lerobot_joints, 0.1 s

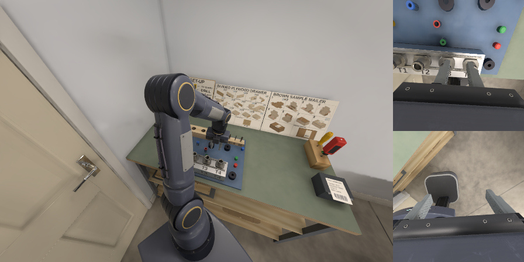R joints 9 4 14 94 -21 85 8, 391 -279 1196, 0 0 -100, 0 -100 0, 110. L joints 3 12 -20 111 -18 51 23, 374 365 1023, 0 0 -100, 57 -82 0, 34. Torso joints 581. Base. Head 54 45. Camera 20 65 1597, 42 57 -71, 80 -59 0
{"right_j1.pos": 8.5, "right_j2.pos": 3.8, "right_j3.pos": 13.8, "right_j4.pos": 93.7, "right_j5.pos": -20.9, "right_j6.pos": 85.0, "right_j7.pos": 7.6, "right_grip.pos": 100, "left_j1.pos": 3.1, "left_j2.pos": 12.4, "left_j3.pos": -19.7, "left_j4.pos": 110.5, "left_j5.pos": -18.1, "left_j6.pos": 51.5, "left_j7.pos": 23.4, "left_grip.pos": 31, "t1.pos": 581.0, "forward.pos": 0.0, "left.pos": 0.0, "turn_left.pos": 0.0, "pan.pos": 53.5, "tilt.pos": 44.9}

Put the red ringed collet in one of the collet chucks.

{"right_j1.pos": 8.5, "right_j2.pos": 3.7, "right_j3.pos": 13.8, "right_j4.pos": 93.7, "right_j5.pos": -20.9, "right_j6.pos": 85.0, "right_j7.pos": 7.6, "right_grip.pos": 100, "left_j1.pos": 10.5, "left_j2.pos": 17.3, "left_j3.pos": -21.1, "left_j4.pos": 104.8, "left_j5.pos": -14.5, "left_j6.pos": 49.6, "left_j7.pos": 13.3, "left_grip.pos": 31, "t1.pos": 581.0, "forward.pos": 0.0, "left.pos": 0.0, "turn_left.pos": 0.0, "pan.pos": 53.4, "tilt.pos": 44.9}
